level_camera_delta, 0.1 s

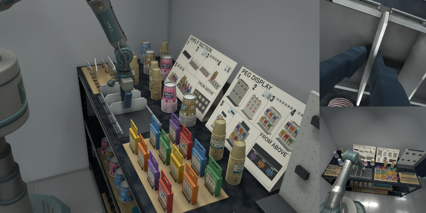R -144 705 1205, -1 100 0, -39 0 92, 13. Base. Camera 746, 1 51 86, 100 -2 0

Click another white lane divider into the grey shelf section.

R500493500500500500500 B500500500
